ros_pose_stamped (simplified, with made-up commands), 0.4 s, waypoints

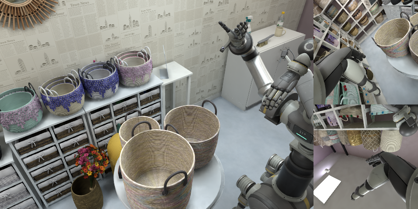R 427 -327 1593, 72 -15 67, 13 99 9, 81, tips 13 -10 103, 18 89 104, 3 90 105, -11 90 102, -24 88 86. L 427 -62 1396, 0 0 -100, -100 0 0, 81, tips 13 10 103, 18 -89 104, 3 -89 105, -11 -90 102, -24 -88 86. Camera 1154 306 1935, -41 -67 -61, -84 54 -3
right_pose: {position: {x: 0.4266, y: -0.3269, z: 1.5925}, orientation: {x: 0.066, y: 0.398, z: -0.042, w: 0.914}}
right_gripper: {position: 0.0806}
right_thumb: {thumb_x: 0.0126, thumb_y: -0.0104, thumb_z: 0.1033}
right_index: {index_x: 0.0177, index_y: 0.0890, index_z: 0.1043}
right_middle: {middle_x: 0.0033, middle_y: 0.0896, middle_z: 0.1053}
right_ring: {ring_x: -0.0105, ring_y: 0.0899, ring_z: 0.1022}
right_little: {little_x: -0.0237, little_y: 0.0879, little_z: 0.0858}
left_pose: {position: {x: 0.4269, y: -0.0620, z: 1.3958}, orientation: {x: 0.707, y: -0.707, z: 0.000, w: 0.001}}
left_gripper: {position: 0.0806}
left_thumb: {thumb_x: 0.0126, thumb_y: 0.0103, thumb_z: 0.1033}
left_index: {index_x: 0.0177, index_y: -0.0890, index_z: 0.1043}
left_middle: {middle_x: 0.0033, middle_y: -0.0895, middle_z: 0.1053}
left_ring: {ring_x: -0.0105, ring_y: -0.0901, ring_z: 0.1021}
left_little: {little_x: -0.0236, little_y: -0.0879, little_z: 0.0857}

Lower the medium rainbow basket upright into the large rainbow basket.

right_pose: {position: {x: 0.4817, y: -0.3312, z: 1.4582}, orientation: {x: 0.290, y: 0.695, z: 0.174, w: 0.634}}
right_thumb: {thumb_x: 0.0125, thumb_y: -0.0103, thumb_z: 0.1033}
left_pose: {position: {x: 0.4272, y: -0.0619, z: 1.3954}, orientation: {x: 0.707, y: -0.707, z: 0.000, w: 0.001}}
